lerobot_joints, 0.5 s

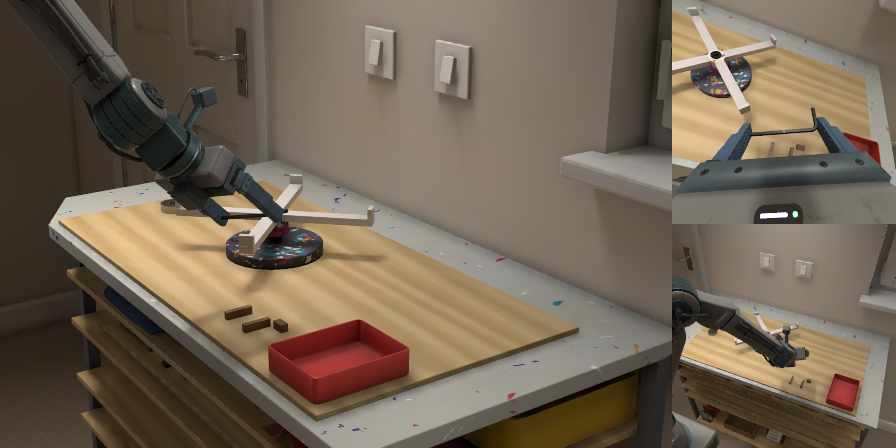R joints 27 21 -19 121 86 36 41, 520 -277 155, 70 3 -71, 29 -92 25, 93. Torso joints 484. Camera -107 -1462 599, 52 79 -33, 84 -55 -1
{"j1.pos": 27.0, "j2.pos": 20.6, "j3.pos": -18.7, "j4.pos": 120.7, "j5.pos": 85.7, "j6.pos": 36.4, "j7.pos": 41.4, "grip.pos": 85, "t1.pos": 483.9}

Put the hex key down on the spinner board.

{"j1.pos": 34.2, "j2.pos": 33.9, "j3.pos": -17.2, "j4.pos": 124.5, "j5.pos": 109.9, "j6.pos": 46.0, "j7.pos": 33.4, "grip.pos": 76, "t1.pos": 483.9}
